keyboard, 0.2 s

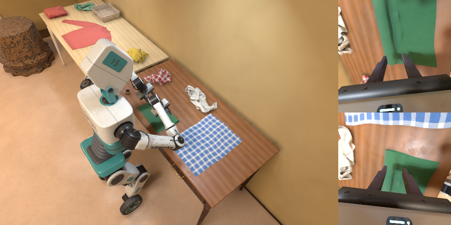R 26 1265 1022, 33 91 25, -72 42 -55, 50. L -87 1267 1178, 34 91 25, -75 42 -51, 50. Base. Camera 2118, 3 77 64, 100 -3 0

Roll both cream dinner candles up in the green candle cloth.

R> d10 r9 s7 k3 q3 j2 L> d4 r8 w1 e4 j3 z12
